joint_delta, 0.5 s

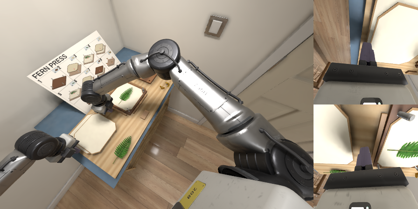R joints 97 8 -117 75 104 -67 27, 578 0 73, 0 -1 -100, 59 -81 1, 0. L joints 86 47 -99 109 83 -80 83, 493 219 74, 0 0 -100, 36 -93 0, 0. Torso joints 294. Base. Camera 209 -42 605, 36 -31 -88, -65 -76 0

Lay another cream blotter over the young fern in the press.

R500473502491507498664501 B500500500
